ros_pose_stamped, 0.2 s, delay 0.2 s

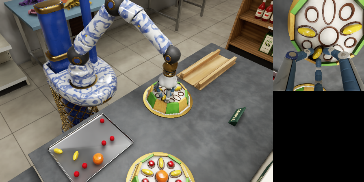R 487 221 921, -1 0 -100, 94 34 -1, 30, tips 0 -23 147, 20 11 146, -20 11 146. Base. Camera 940 -403 1675, -53 49 -69, 68 74 1
pose: {position: {x: 0.4873, y: 0.2206, z: 0.9206}, orientation: {x: -0.574, y: -0.819, z: 0.003, w: 0.002}}
gripper: {position: 0.0296}
thumb: {thumb_x: 0.0000, thumb_y: -0.0232, thumb_z: 0.1467}
index: {index_x: 0.0196, index_y: 0.0113, index_z: 0.1464}
middle: {middle_x: -0.0195, middle_y: 0.0112, middle_z: 0.1463}
base: {forward: 0.0000, left: 0.0000, turn_left: 0.000}

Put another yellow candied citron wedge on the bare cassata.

pose: {position: {x: 0.4834, y: 0.1824, z: 0.9622}, orientation: {x: -0.564, y: -0.826, z: 0.002, w: 0.002}}
gripper: {position: 0.0330}
thumb: {thumb_x: 0.0000, thumb_y: -0.0242, thumb_z: 0.1467}
index: {index_x: 0.0216, index_y: 0.0123, index_z: 0.1464}
middle: {middle_x: -0.0215, middle_y: 0.0122, middle_z: 0.1463}
base: {forward: 0.0000, left: -0.0002, turn_left: 0.000}
